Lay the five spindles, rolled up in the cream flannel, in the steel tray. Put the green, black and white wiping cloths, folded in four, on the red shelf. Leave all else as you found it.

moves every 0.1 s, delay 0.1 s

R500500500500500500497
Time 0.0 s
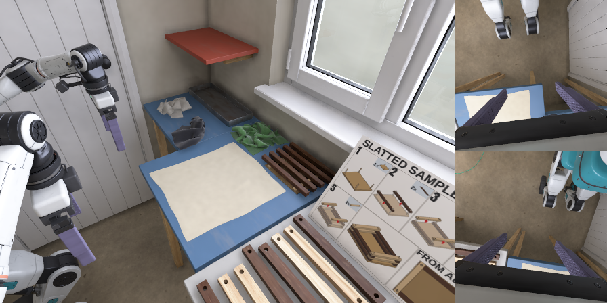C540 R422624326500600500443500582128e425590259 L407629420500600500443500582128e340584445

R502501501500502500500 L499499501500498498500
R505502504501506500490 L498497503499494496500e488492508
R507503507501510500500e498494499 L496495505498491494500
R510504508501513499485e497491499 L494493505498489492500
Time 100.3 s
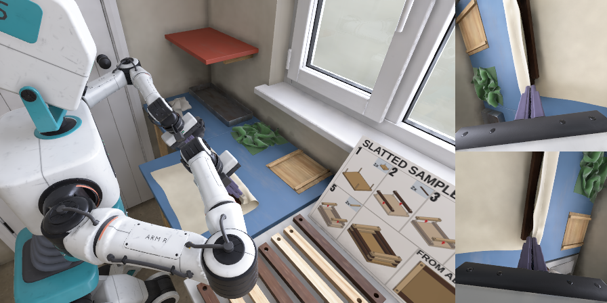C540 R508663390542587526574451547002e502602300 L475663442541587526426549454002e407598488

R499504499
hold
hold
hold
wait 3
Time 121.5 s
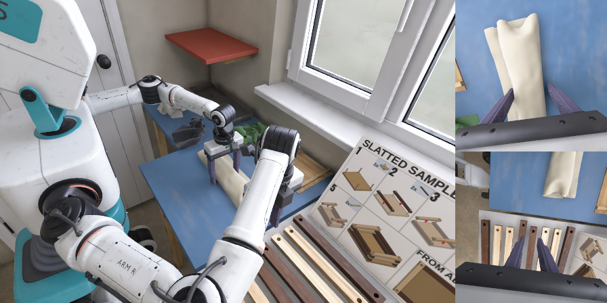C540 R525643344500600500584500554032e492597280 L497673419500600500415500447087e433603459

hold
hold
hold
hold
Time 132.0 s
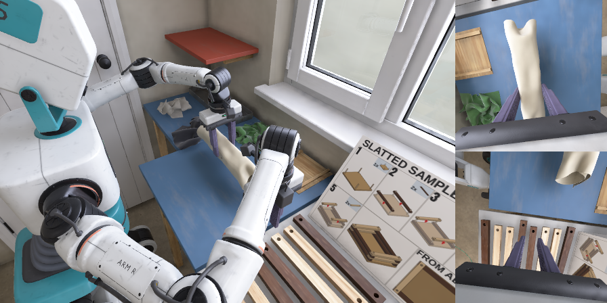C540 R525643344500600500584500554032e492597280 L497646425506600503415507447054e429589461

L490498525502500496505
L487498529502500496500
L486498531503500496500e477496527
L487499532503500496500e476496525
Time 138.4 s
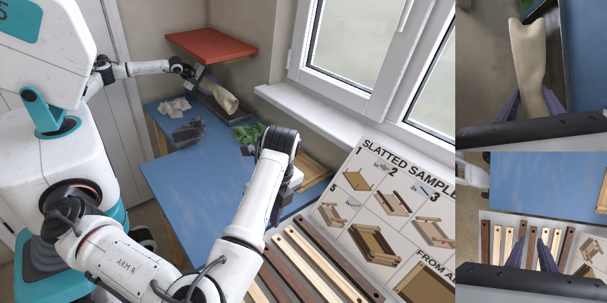C540 R525643344500600500584500554032e492596280 L486651555565565540445576466053e372606501

hold
hold
hold
hold
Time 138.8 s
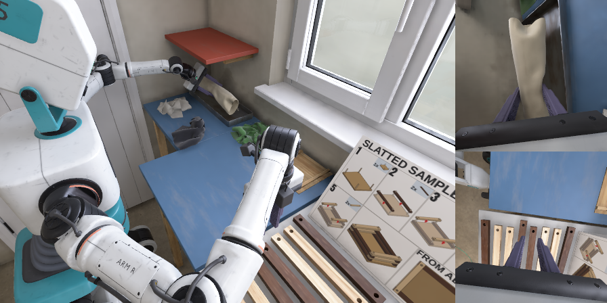C540 R525643344500600500584500554032e492596280 L486651555565565540445576466053e372606501

hold
hold
hold
hold
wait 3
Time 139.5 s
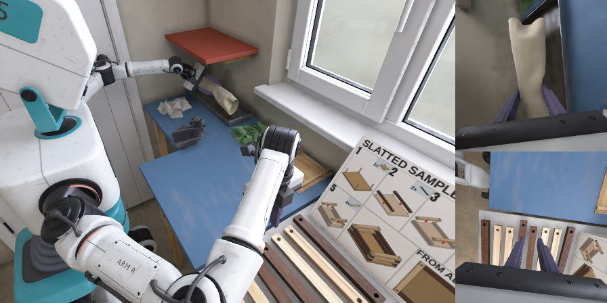C540 R525643344500600500584500554032e492596280 L486651555565565540445576466053e372606501

hold
hold
hold
hold
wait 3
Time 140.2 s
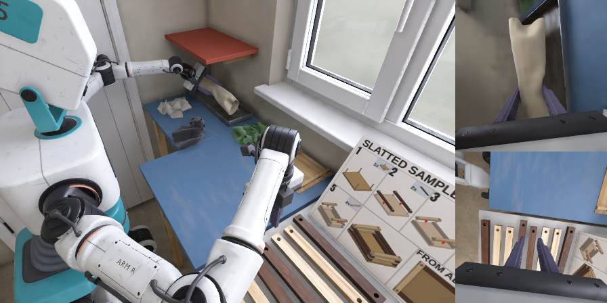C540 R525643344500600500584500554032e492596280 L486651555565565540445576466053e372606501

L500503500
L501506500500500501500
L501510500499500502500
L502512500499500502500
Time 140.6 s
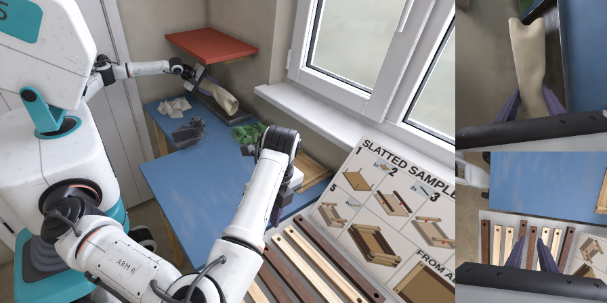C540 R525643344500600500584500554032e492596280 L486653555564565540445576466053e372607501

L501514501499500502500
L502513501499500502500
L503512502498499503500
L504511503498499504500
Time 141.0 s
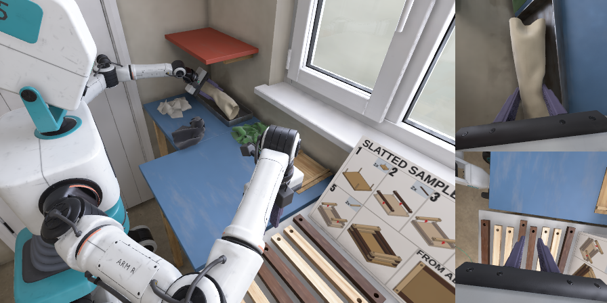C540 R525643344500600500584500554032e492596280 L486658556562568539442574464053e375608501

L506510504497500505500
L507509505497500506500
L507507505496500507500
L507505504496500506500
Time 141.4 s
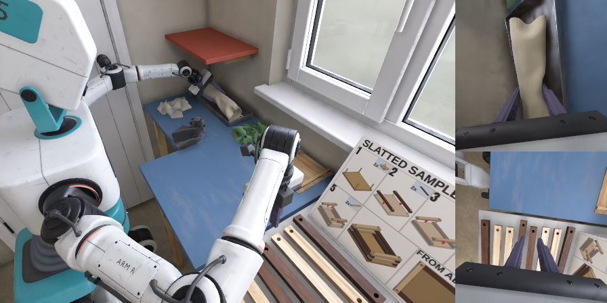C540 R525643344500600500584500554032e492596280 L489663557557574536438568461053e384609499

L506503503497500505500
L504503502
L502500501500500501500
hold
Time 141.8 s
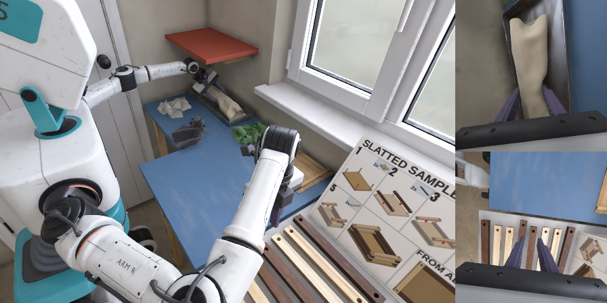C540 R525643344500600500584500554032e492596280 L491666559551580531432560457053e395610495

hold
hold
hold
hold
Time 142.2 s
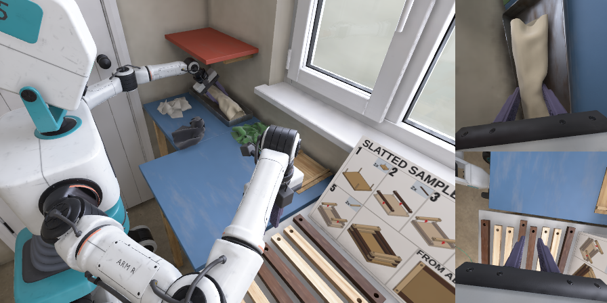C540 R525643344500600500584500554032e492596280 L492666559550580531432559457053e396609494

L500500500
L500502500500500501500
L500503500
L500505501
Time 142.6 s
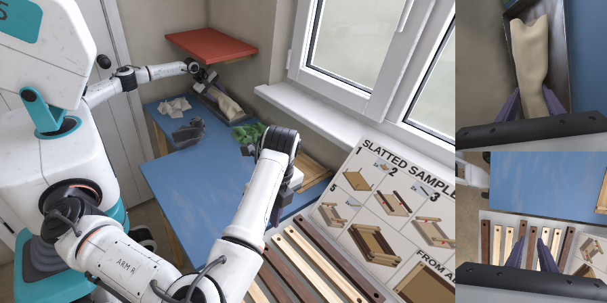C540 R525643344500600500584500554032e492596280 L492666559550581531432559457053e397610494

L500506501500499501500
L500500500500500500500
hold
L499500500500500500500
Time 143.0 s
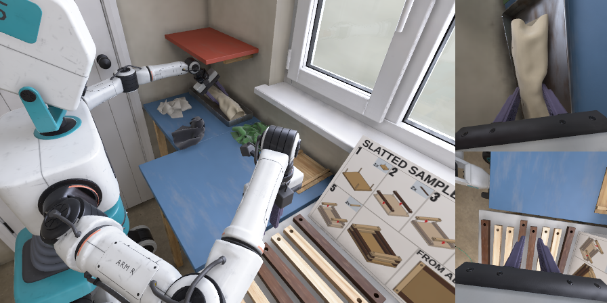C540 R525643344500600500584500554032e492596280 L492666559550581532432559457053e397610494

hold
hold
hold
hold
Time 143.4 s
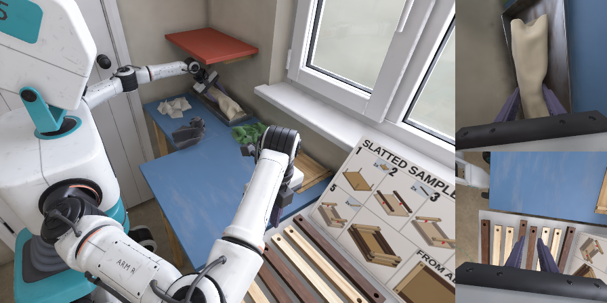C540 R525643344500600500584500554032e492596280 L492666559550581531432559457053e397610494

hold
hold
hold
hold
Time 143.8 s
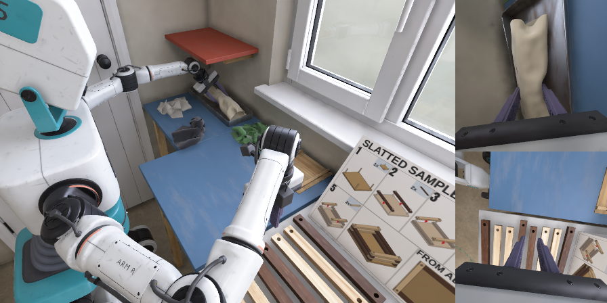C540 R525643344500600500584500554032e492596280 L492666559550581531432559457053e397610494

hold
hold
hold
hold
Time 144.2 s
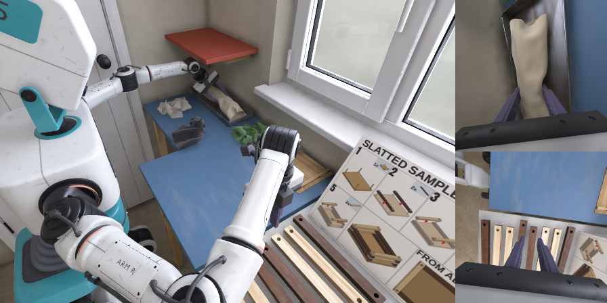C540 R525643344500600500584500554032e492596280 L492666559550581531432559457053e397610494

hold
L500500500500500500490
hold
L501500500500500500514
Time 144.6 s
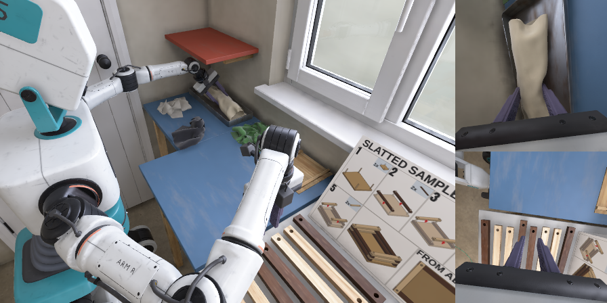C540 R525643344500600500584500554032e492596280 L492666559549581531431559457053e397609494

L501500500500500500504
L501500500500500500508
hold
L501500501
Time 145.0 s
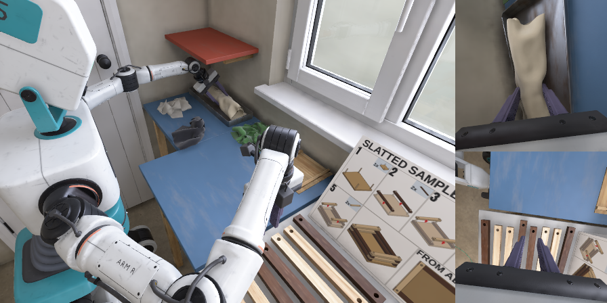C540 R525643344500600500584500554032e492596280 L492666559549581531431558457055e398609494

hold
L500500500500500500507
L500500500
L500499501500500500505
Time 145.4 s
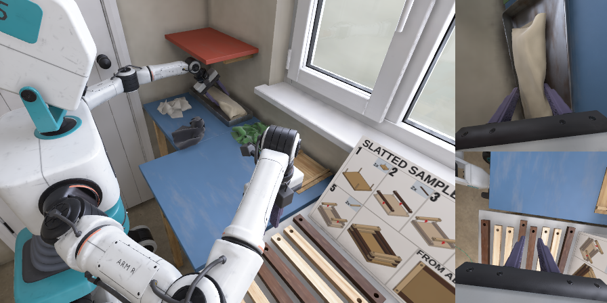C540 R525643344500600500584500554032e492596280 L492666559549581531431558457066e398609494

hold
L501499500500500500504
hold
hold
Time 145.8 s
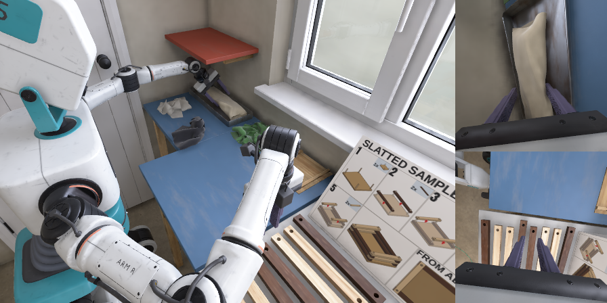C540 R525643344500600500584500554032e492596280 L492666559549581531431558457075e399609493

hold
hold
hold
hold
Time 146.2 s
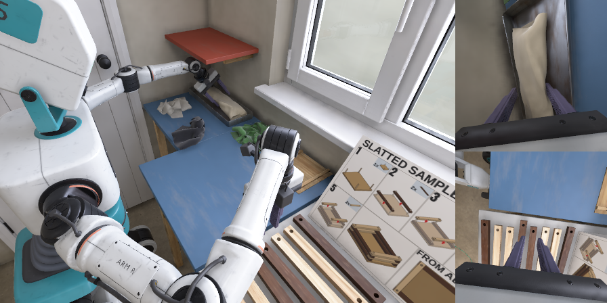C540 R525643344500600500584500554032e492596280 L492666559549581531431558457075e399609493

hold
hold
hold
hold
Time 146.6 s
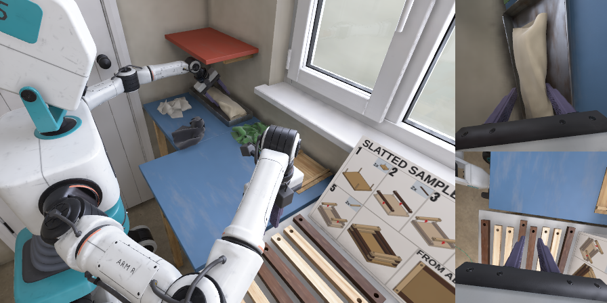C540 R525643344500600500584500554032e492596280 L492666559549581531431558457075e399609493

hold
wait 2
L499496500501500498500
L497492499503500496500
L494488498504500494500
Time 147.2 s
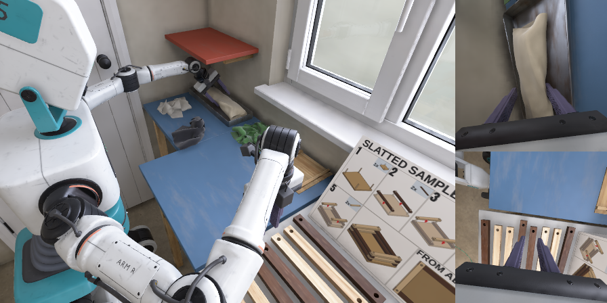C540 R525643344500600500584500554032e492596280 L492665559550581532432559457075e397609494

L493486496504501492500
L492485496504501491500
L492485495504500492500
L491485494504500493500
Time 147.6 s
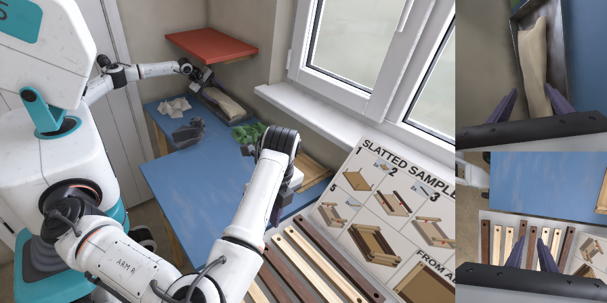C540 R525643344500600500584500554032e492596280 L490661558557574536438568461075e383608499

L491485494504500493500
L490486493504500494500
L489487491503501495500
L488489491
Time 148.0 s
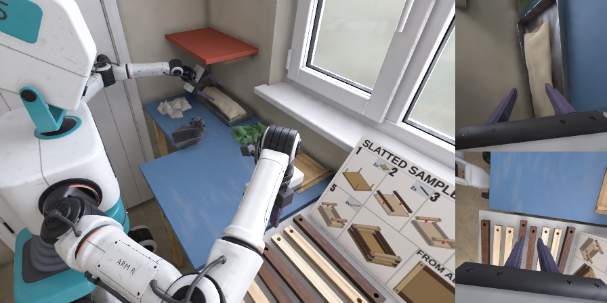C540 R525643344500600500584500554032e492596280 L485653555565563542446577466075e370607501

L487491490500500499500
L487492489500500499500
L487492490
L487492490500500499500
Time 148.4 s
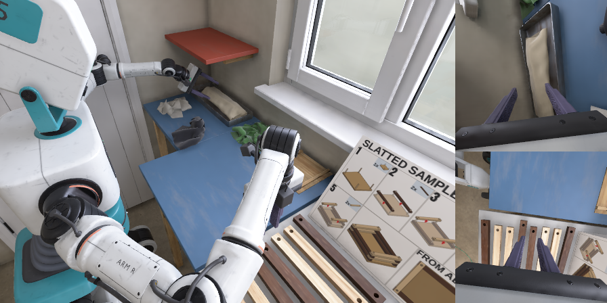C540 R525643344500600500584500554032e492596280 L480649551567561542449579468075e362607501

L487492489
L487492489501500499500
L488492490
L491494492
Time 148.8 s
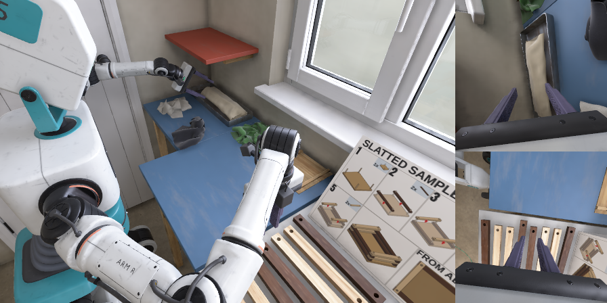C540 R525643344500600500584500554032e492596280 L475645546568559543450581468075e354606501

L494496495
hold
hold
L500500500
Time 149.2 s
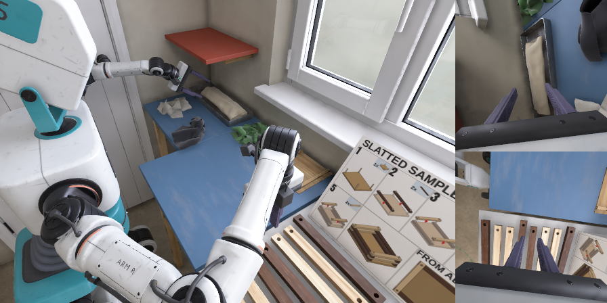C540 R525643344500600500584500554032e492596280 L471643543569559543450581469075e351606500

hold
hold
hold
hold
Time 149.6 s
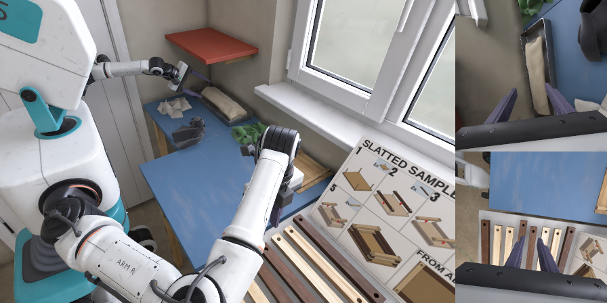C540 R525643344500600500584500554032e492596280 L471643543569559543450581469075e351606500

hold
hold
hold
hold
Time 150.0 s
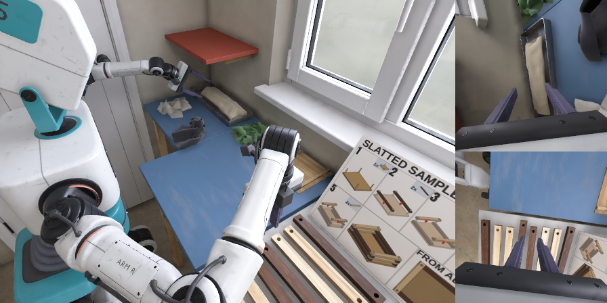C540 R525643344500600500584500554032e492596280 L471643543569559543450581469075e351606500

hold
hold
hold
hold
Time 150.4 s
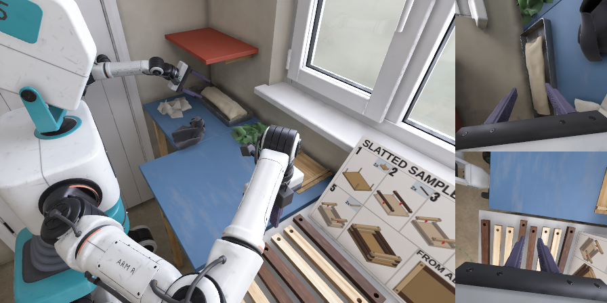C540 R525643344500600500584500554032e492596280 L471643543569559543450581469075e351606500

hold
hold
hold
hold
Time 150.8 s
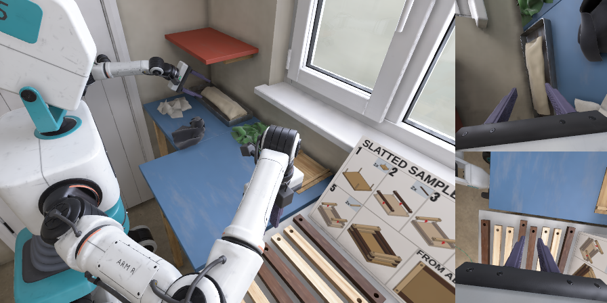C540 R525643344500600500584500554032e492596280 L471643543569559543450581469075e351606500

hold
hold
hold
hold
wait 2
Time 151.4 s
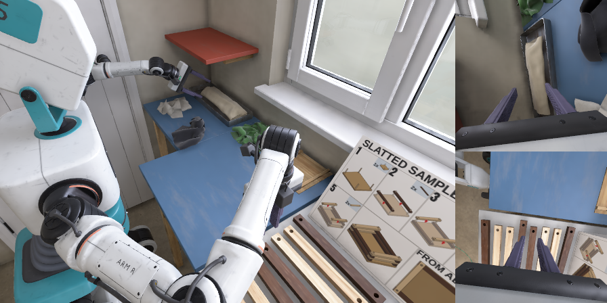C540 R525643344500600500584500554032e492596280 L471643543569559543450581469075e351606500

hold
hold
hold
hold
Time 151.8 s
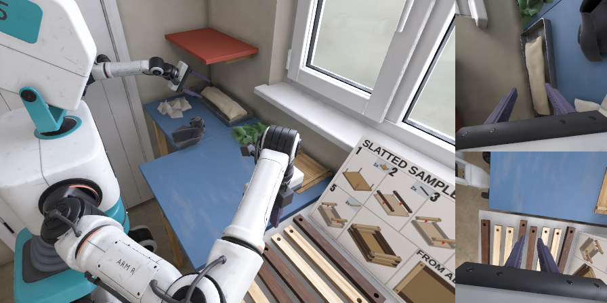C540 R525643344500600500584500554032e492596280 L471643543569559543450581469075e351606500

hold
hold
hold
hold
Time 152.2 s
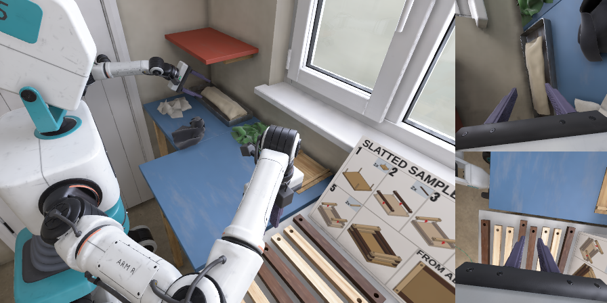C540 R525643344500600500584500554032e492596280 L471643543569559543450581469075e351606500

hold
hold
hold
hold
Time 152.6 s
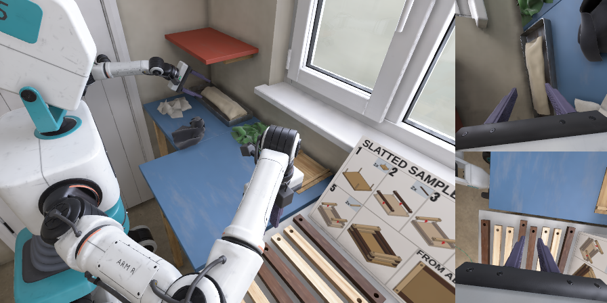C540 R525643344500600500584500554032e492596280 L471643543569559543450581469075e351606500

hold
hold
hold
hold
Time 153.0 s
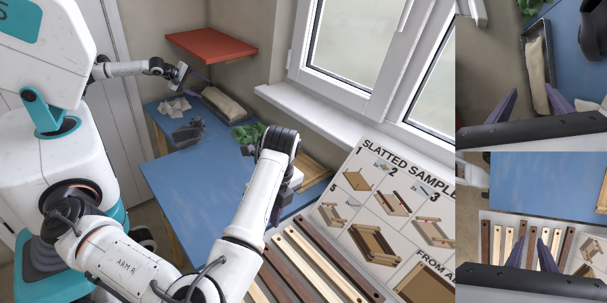C540 R525643344500600500584500554032e492596280 L471643543569559543450581469075e351606500

hold
hold
hold
hold
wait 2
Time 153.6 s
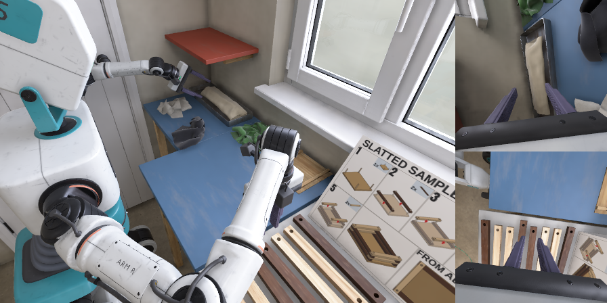C540 R525643344500600500584500554032e492596280 L471643543569559543450581469075e351606500

hold
hold
hold
hold
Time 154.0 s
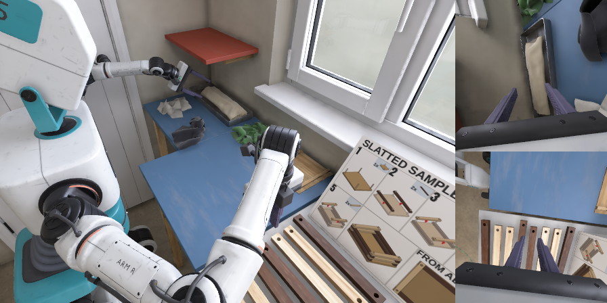C540 R525643344500600500584500554032e492596280 L471643543569559543450581469075e351606500

hold
hold
hold
hold
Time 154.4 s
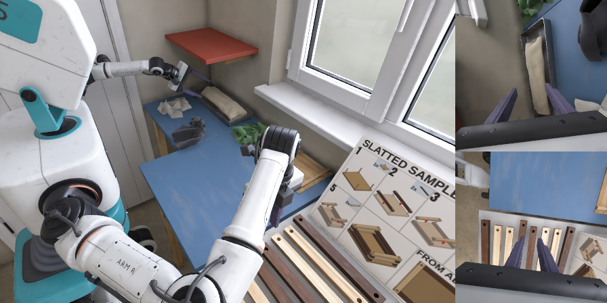C540 R525643344500600500584500554032e492596280 L471643543569559543450581469075e351606500

hold
hold
hold
R499500508500503500500 L498500493497497499496
R498501516501507499503 L496499486493494499490
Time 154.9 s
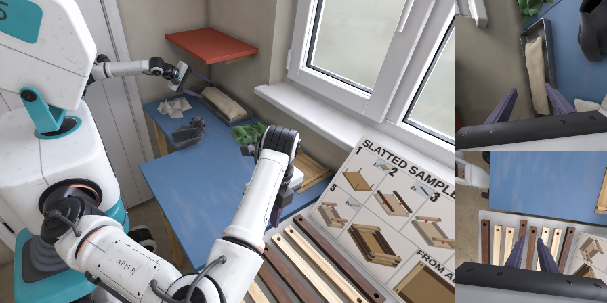C540 R525643344500600500584500554032e492596280 L471643543569559543450581469075e351606500

R496501524502509498500 L495499480490492498500
R495501528502511498500 L494499475489490498484
R495501530501512499496 L493499472488489498500
R496501530502512499493 L494499472487490498494
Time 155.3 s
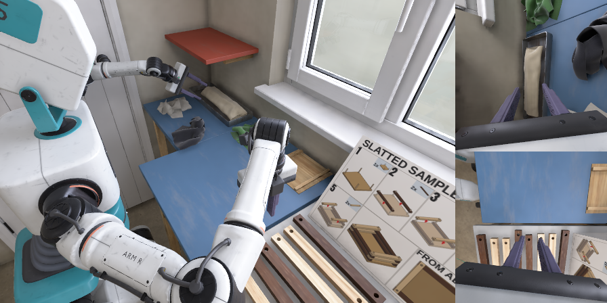C540 R523643355502600502592497540035e495595285 L468643533564563543459576450059e350606500

R496501530502512498500 L494499473487490498500
R496501530502512498500 L494499472487489498494e502494500
R496501530502512498500 L494499472487489498500
R496502530502512498500e506493520 L494499472487490498494
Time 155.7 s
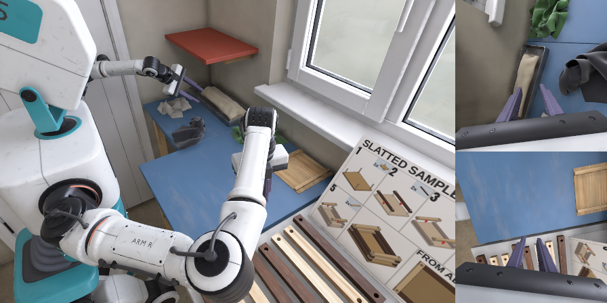C540 R521644368505600504597494522028e499593294 L466642521560569540471566430047e351604500

R495501530502512498500e505492521 L494500473488490498500
R496501530503512498503 L495500474488489498497
R496502530503512499500 L501501476488488500500
R497503530504511499500 L506503478489488501500
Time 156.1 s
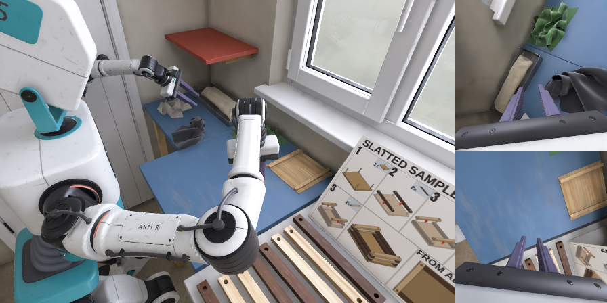C540 R520644380508600505599491506028e501590303 L464642511557573537484554417038e352603500

R498503530504511499500 L509505481489488502500
R497503530504511500495 L511506482489487502496
R497503530504511500500 L512506482490487502500
R497504530504511500500 L511506482490487502500
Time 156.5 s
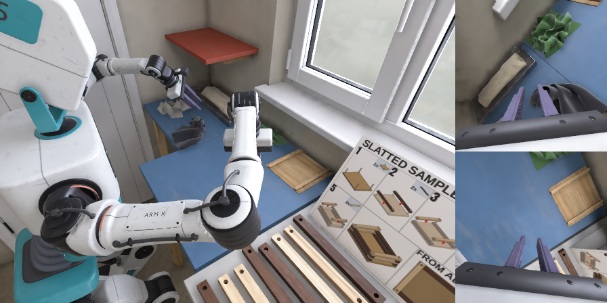C540 R518646395510599509599491486030e503590313 L468644501548581534502537407034e364601501

R497503530504512499500 L511505482490487502500
R498503530505512499500 L511505481490487502496
R498504529505511500500 L511505481490487502500
R498504529504511500500 L511504481490487502500e523496495
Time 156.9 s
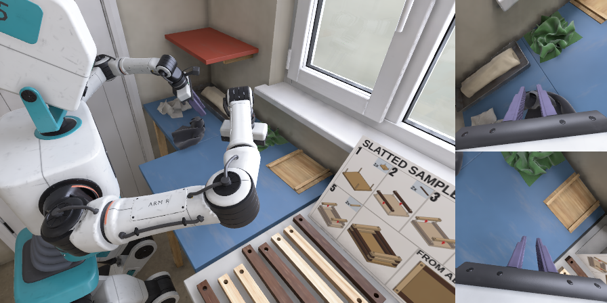C540 R517647408513598513594492468026e503589323 L473646493539587529520523405030e376600500

R497503530504511499500 L512504481490488501500e522495494
R497503530504511499500 L512505482490488501496
R498504531504511500500 L513506483490487502500
R500506532504511500500 L515507485491487502500
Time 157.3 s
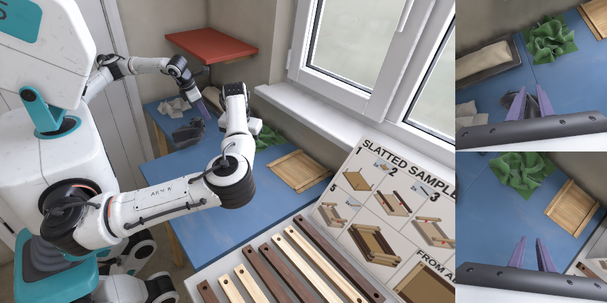C540 R515649421515598516587494452026e502589334 L478649485532592522538509408026e387599498

R503510535505511499500 L519510492492488503500
R505513539505510499500 L523513498494488504500
R506515541505509499500 L526516502495488504500
R506515540505509499500 L526515503496489503500
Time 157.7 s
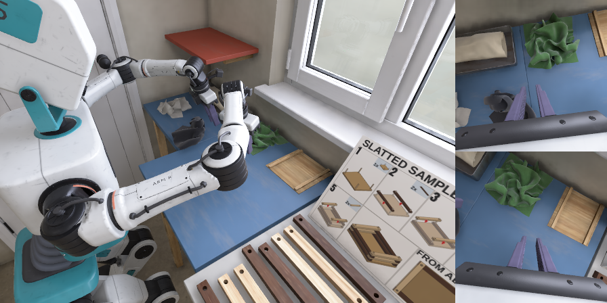C540 R516653437518596519578498438026e499592347 L487653482523596517555502417026e399600493

R505511531504507499500 L521511503497492503500
R503508520503505499500 L514508502498495502500
R503503510 L507504501
R501501504
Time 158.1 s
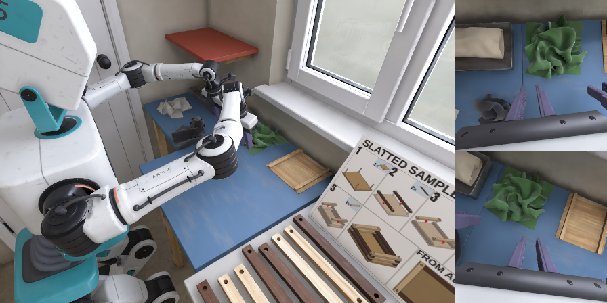C540 R518658448521595522572500431026e495596359 L495658483517598514564500423026e410601486

hold
hold
R500503501500501500500 L501503501500502500500
R500507502500502500504 L502507502499506501504
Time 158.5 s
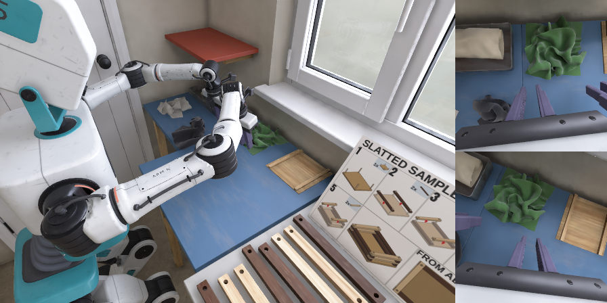C540 R518658449521595522572500431026e494596360 L495658483517597514564500423026e410601486

R501511504500503500500 L502512502499509502500
R501513505500504500500 L503514502499511502500
R501514505500505500500 L503514502499511502500
R501514505500505500500 L503514503499511502504
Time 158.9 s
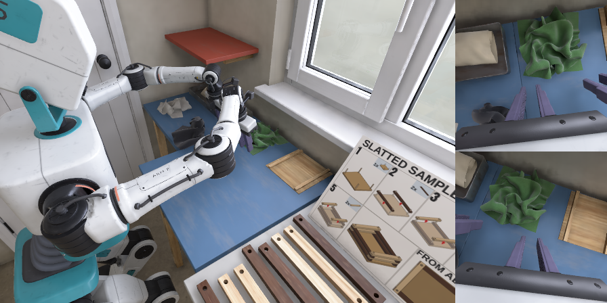C540 R519663451522595521568500427030e493598362 L496663484516598511552501415029e411604485

R500514505500504500500 L503514503499512502497
R501513505500504500500 L503514503499512502500
R503511506500503500500 L505512503499510502500
R505509506500503500503 L508509503499507501508
